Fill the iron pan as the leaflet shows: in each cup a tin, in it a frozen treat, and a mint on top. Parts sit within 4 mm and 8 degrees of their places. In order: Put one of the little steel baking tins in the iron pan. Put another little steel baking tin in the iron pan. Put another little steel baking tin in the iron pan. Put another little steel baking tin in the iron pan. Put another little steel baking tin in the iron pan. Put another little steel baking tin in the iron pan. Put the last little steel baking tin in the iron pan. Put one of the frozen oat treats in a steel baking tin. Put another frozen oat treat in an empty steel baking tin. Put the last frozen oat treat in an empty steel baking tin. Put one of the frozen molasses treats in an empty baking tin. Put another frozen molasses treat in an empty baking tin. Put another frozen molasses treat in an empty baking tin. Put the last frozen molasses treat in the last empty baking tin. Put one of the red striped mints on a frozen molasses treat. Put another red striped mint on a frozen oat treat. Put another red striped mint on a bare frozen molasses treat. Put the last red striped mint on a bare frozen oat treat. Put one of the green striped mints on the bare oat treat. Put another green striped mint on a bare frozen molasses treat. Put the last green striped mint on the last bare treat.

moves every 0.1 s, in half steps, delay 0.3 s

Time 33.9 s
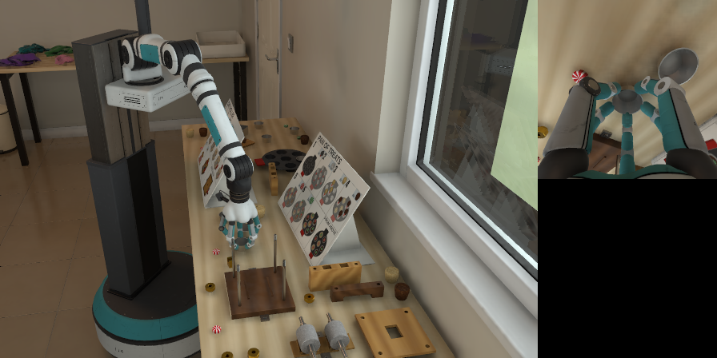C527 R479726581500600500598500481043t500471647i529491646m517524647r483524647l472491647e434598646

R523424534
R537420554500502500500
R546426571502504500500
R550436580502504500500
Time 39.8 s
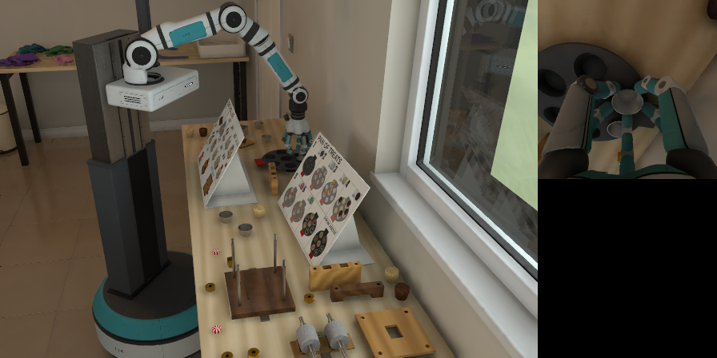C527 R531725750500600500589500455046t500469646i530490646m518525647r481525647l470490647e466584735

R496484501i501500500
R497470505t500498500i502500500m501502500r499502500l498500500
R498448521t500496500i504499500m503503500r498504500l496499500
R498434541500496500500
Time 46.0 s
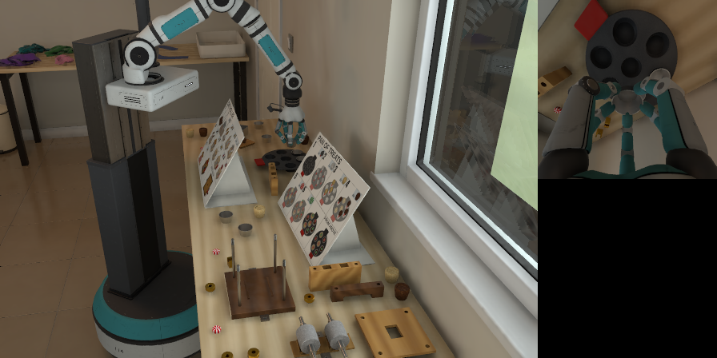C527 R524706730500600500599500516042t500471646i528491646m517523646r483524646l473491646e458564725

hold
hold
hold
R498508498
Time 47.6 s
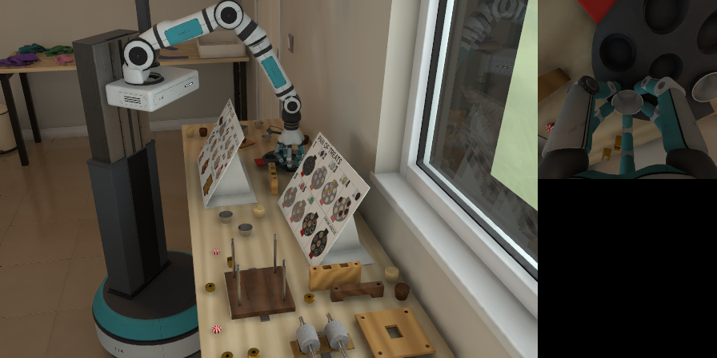C527 R523725720500600500599500516045t500470647i529491647m518525647r482525647l471491646e466577719

Rl497499500
R496496501t500498500i502499500r499501500l498499500
R496486499
R497470493m501501500r499501500l498499500
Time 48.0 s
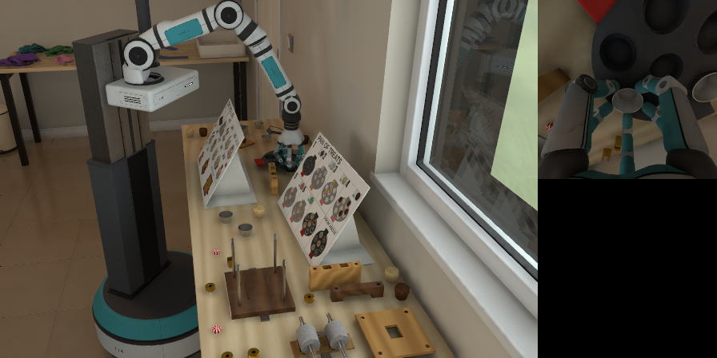C527 R523725720500600500599500516051t500467647i531490647m520527647r480527647l469490646e466577719

R494448477t500496500i504499500m502503500r498503500l496499500
R488432459m502503500l496499500
R482428438i503499500
R479434421r499501500
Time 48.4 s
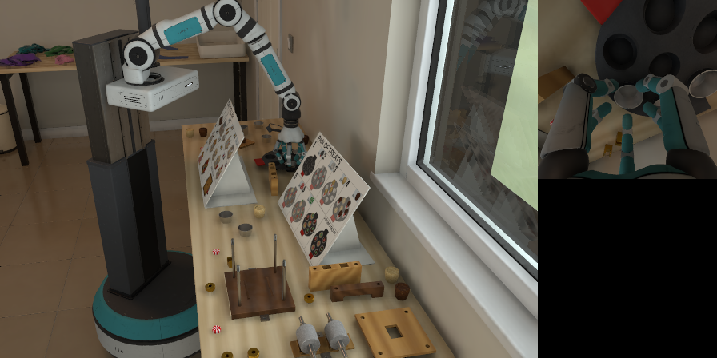C527 R523721720500600500599500516054t500465647i533489647m521528647r479528647l467489646e465575719

R479442410
R478448406
R478452404
R476454405
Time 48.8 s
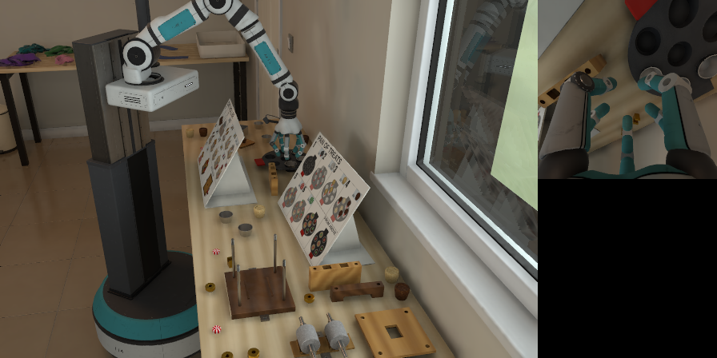C527 R520706705500600500599500516060t500462647i536488647m522531647r478531647l464488647e458564712

R478458402
R477460401
R479460400
R477462401
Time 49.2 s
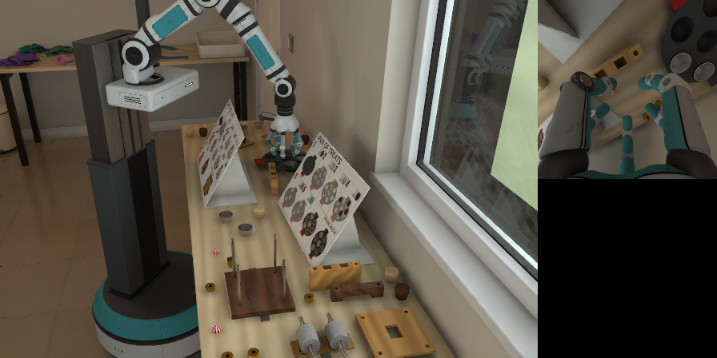C527 R515697685500600500599500516060t500462647i536488647m522531647r477531647l463488647e452556702

R477464399
R475470399
R473478397
R469486398
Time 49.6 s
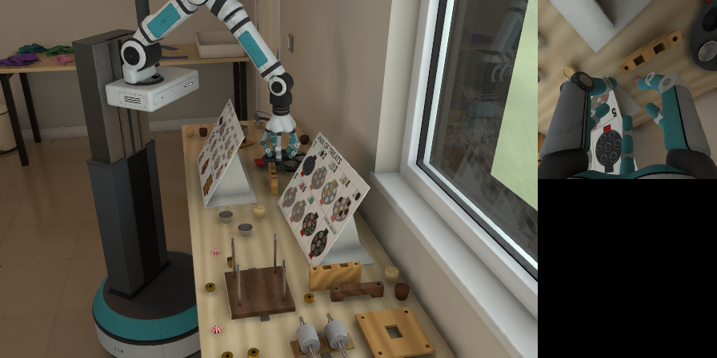C527 R511689664500600500599500516060t500462647i536488647m522531647r477531647l463488647e446553693

R465496399
R461506400
R456518405
R452530409
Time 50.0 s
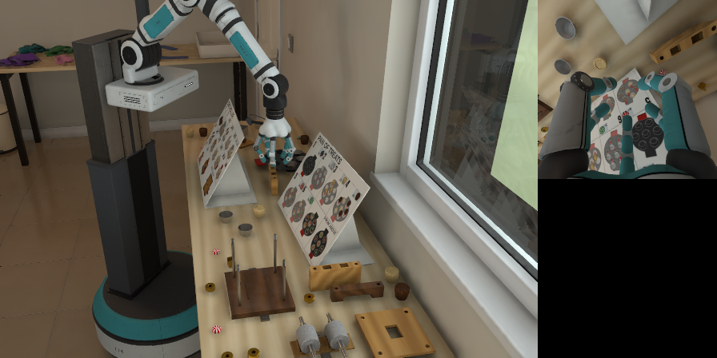C527 R505685642500600500599500516060t500462647i536488647m522531647r477531647l463488647e441553683

R450542416
R449552422
R448560428
R449566436
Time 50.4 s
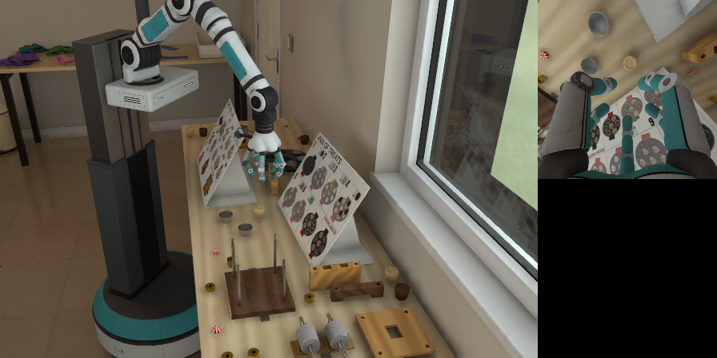C527 R496690622500600500599500516060t500462647i536488647m522531647r477531647l463488647e438558673

R455570447
R463568456
R476552472
R487532486
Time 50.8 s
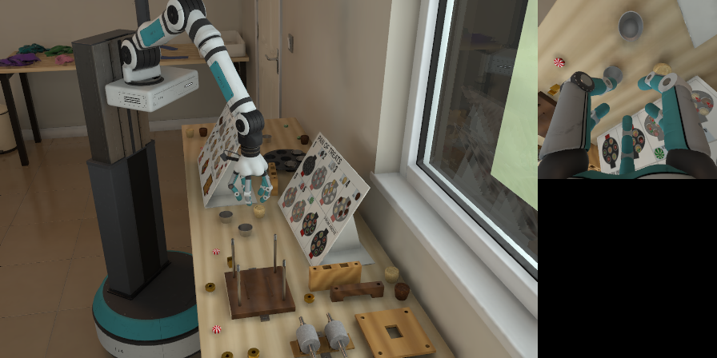C527 R486703607500600501599500516060t500462647i536488647m522531647r477531647l463488647e437568662

R495512495
R496504501
hold
hold
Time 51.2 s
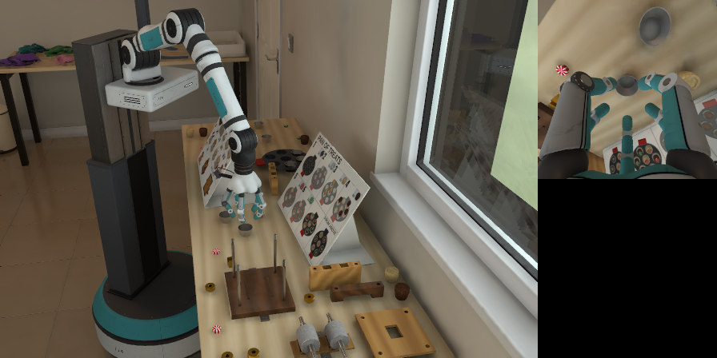C527 R482714601500600500599500516060t500462647i536488647m522531647r477531647l463488647e436577655

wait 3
R501498504
hold
R498498502
hold
hold
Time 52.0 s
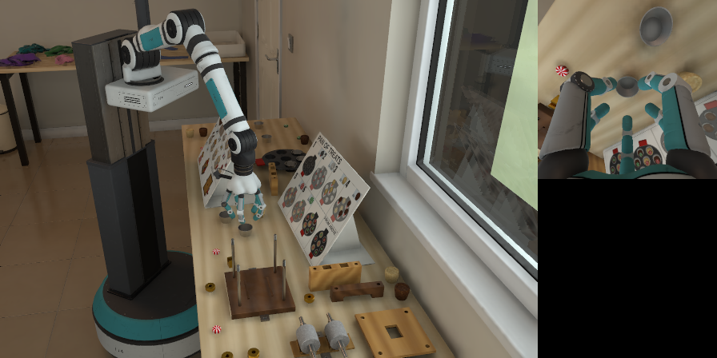C527 R482714602500600500599500516060t500462647i536488647m522531647r477531647l463488647e436577655

R498508500t500501500i498501500m499499500r501498500l501500500
R498518500t500505498i494502498m496494498r504494498l506502498
R498532500t500502500i499500500m499499500r501499500l501500500
R498540500l500500501
R496540503
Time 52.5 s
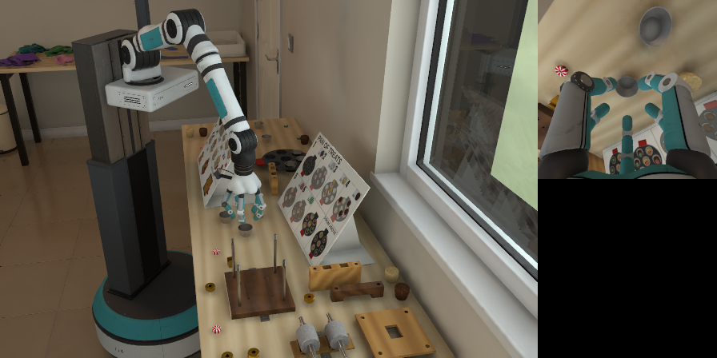C527 R482715602500600500599500516060t500462647i536488647m522531647r478531647l463488647e436577655

R498532502
R498520500
R498512502t500502500i499501500m499499500r501498500l503501499
R498504502t500505500i495502500m497496500r503496500l506502499
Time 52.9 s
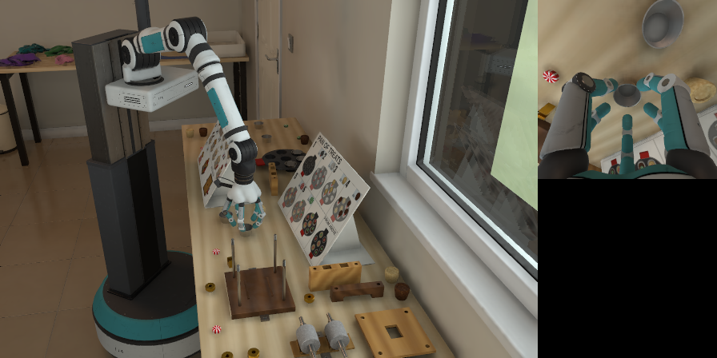C527 R481723602500600500599500516056t500464647i535489646m521529647r479529647l465489647e438583653

R498502502t500505500i492503500r503496500
Rt500505500i495501500m497496500r503496500l505501500
Rt500505500i495501500m497496500r503496500l504501500
Rt500505500i496501500m497496500r503496500l504501500
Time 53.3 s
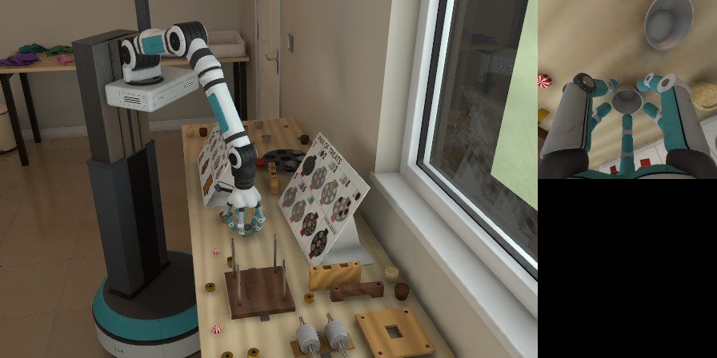C527 R482726602500600500599500516053t500466647i534489647m520528647r480528647l467489647e438586653

Rt500501499i499501499m499498499r501498499l501501499
R498496500t500504498i494502497m496495497r504495497l505502498
R500484502m496494497r504494497l506502498
R501468504r504495497l506502498
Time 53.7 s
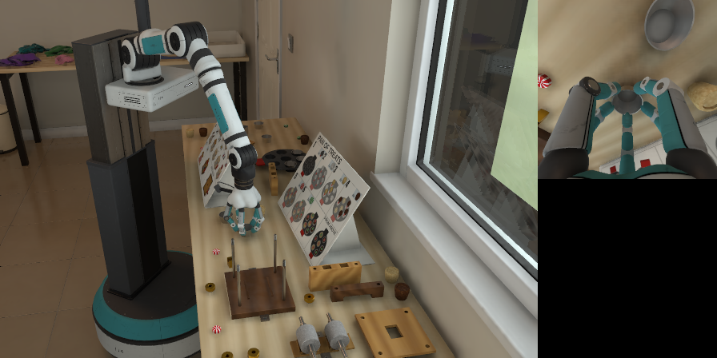C527 R481726602500600500599500516043t500471647i528491647m518524647r482524647l471491647e438586653

R507442513m497496498
R513420526
R522408543r503496498
R529410556
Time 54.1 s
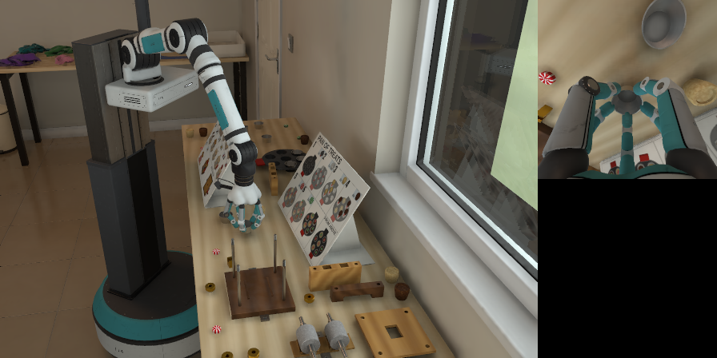C527 R482722602500600500599500516042t500471647i527491646m517524646r483523646l472491646e438584654

R537416564
R540422572
R543430577
R544436581
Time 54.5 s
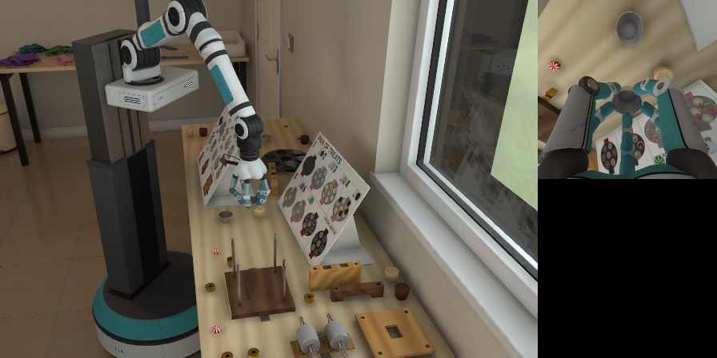C527 R487703612500600499599500516042t500471647i527491646m517524646r483524646l472491646e437569661

R545444585
R543450590
R540464594
R539478598
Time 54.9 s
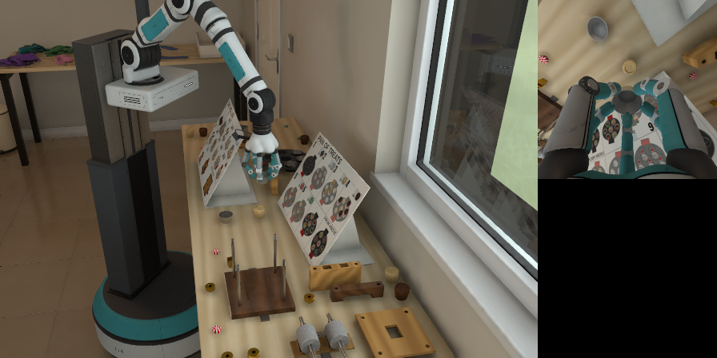C527 R497689628500600499599500516042t500471647i527491646m517524646r483524646l472491646e438557673

R532492604
R526502607
R520512608
R516516607
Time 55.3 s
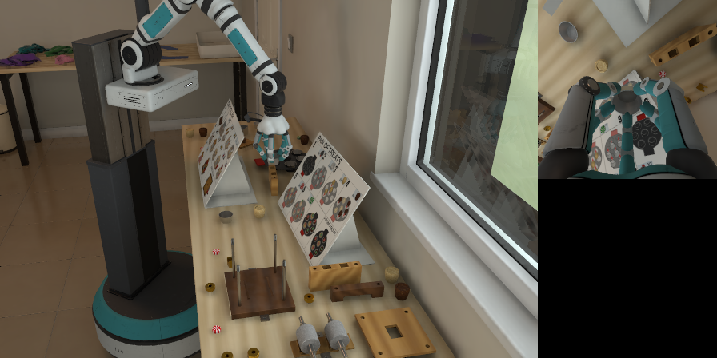C527 R506683649500600499599500516042t500471647i527491646m517524646r483524646l472491646e440551685

R514518607
R512522608
R512524606t500505498m496497498l506501497
R510524606
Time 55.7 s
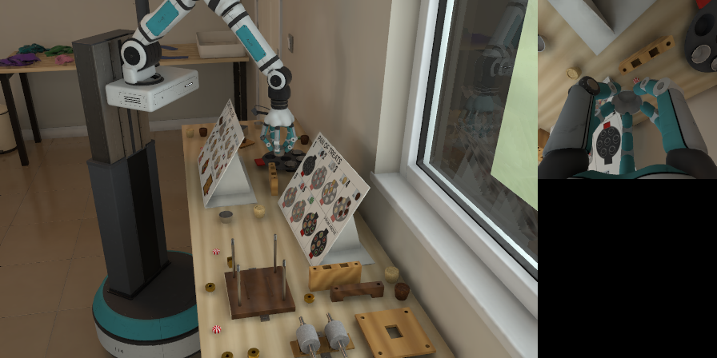C527 R510686672500600499599500516042t500471647i527491646m517524646r483524646l472491646e443550695

R510524606
R510526606
R509530604
R509532604
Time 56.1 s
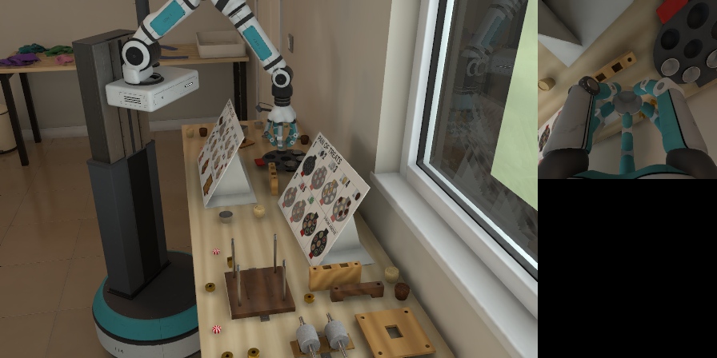C527 R514691695500600499599500516042t500471646i527491646m517524646r483524646l472491646e447551706

R509536602
R510542598
R510550586
R508554574
